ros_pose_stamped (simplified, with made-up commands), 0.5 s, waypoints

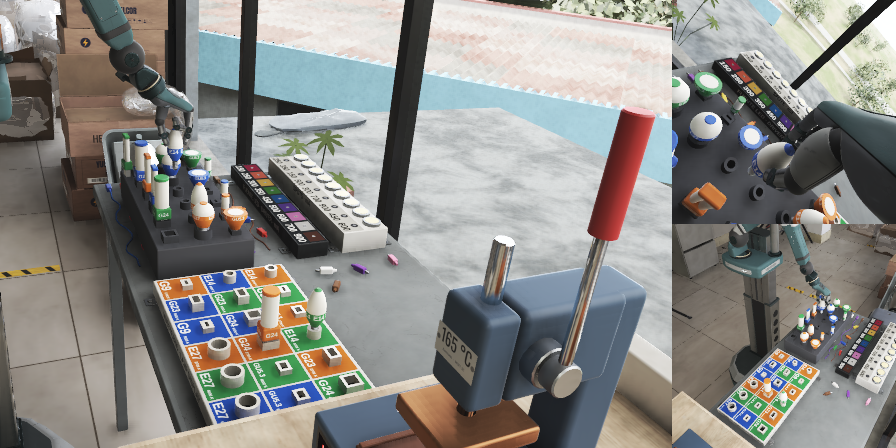R -11 555 238, 0 0 -100, -10 99 0, 16, tips 15 25 124, 15 68 125, 7 44 66. Base. Camera 1548 176 787, -80 43 -42, 43 90 10
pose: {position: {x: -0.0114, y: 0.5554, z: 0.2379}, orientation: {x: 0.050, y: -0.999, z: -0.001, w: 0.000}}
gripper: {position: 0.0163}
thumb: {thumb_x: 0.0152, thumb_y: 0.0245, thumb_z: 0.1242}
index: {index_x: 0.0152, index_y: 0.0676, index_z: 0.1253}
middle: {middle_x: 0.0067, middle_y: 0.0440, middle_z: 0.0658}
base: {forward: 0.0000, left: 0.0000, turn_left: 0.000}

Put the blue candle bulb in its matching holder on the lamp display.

pose: {position: {x: 0.0653, y: 0.5628, z: 0.2785}, orientation: {x: -0.018, y: -1.000, z: -0.002, w: 0.001}}
gripper: {position: 0.0017}
thumb: {thumb_x: 0.0162, thumb_y: 0.0350, thumb_z: 0.1222}
index: {index_x: 0.0161, index_y: 0.0566, index_z: 0.1224}
middle: {middle_x: 0.0067, middle_y: 0.0450, middle_z: 0.0628}
base: {forward: 0.0001, left: 0.0000, turn_left: -0.001}
